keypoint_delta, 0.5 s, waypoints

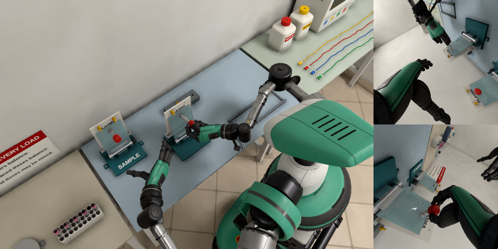R -4 1007 623, -61 26 75, -78 -1 -63, 22, tips 14 28 125, 24 64 125, 6 65 125, -10 43 56, -22 42 51. L -161 874 409, -60 25 76, -78 -1 -62, 96, tips 15 27 114, 21 -121 115, 4 -122 115, -13 -122 112, -28 -117 92. Base. Camera 1201, -2 85 53, 100 3 0

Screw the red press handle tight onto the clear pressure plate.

R497502502491499492514500511t501519495i498491497m500490496r500499500l500500500 L500500500t500501499i500500500m500500500r500500500l500498499 B500500500
